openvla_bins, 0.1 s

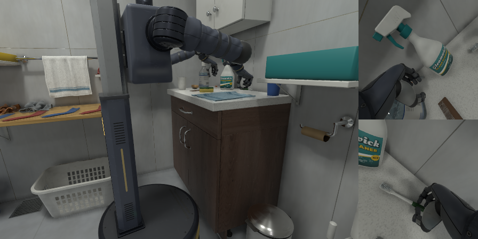R 413 -191 1140, 3 96 26, 92 -12 36, 3, tips 17 34 106, 19 58 108, 6 44 65, -10 41 58, -21 42 52. L 255 -345 1370, 9 88 46, -93 24 -27, 30, tips 15 -24 124, 21 -69 125, 4 -69 125, -12 -70 122, -27 -72 109. Base. Camera 1000, -3 -97 -26

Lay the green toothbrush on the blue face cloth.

128 126 128 128 128 128 0 128 128 128 128 128 128 128 128 128 128 128 128 128 128 128 128 128 128 128 128 128 80 128 128 128 128 128 128 128 128 128 128 128 128 128 128 128 128 128 128
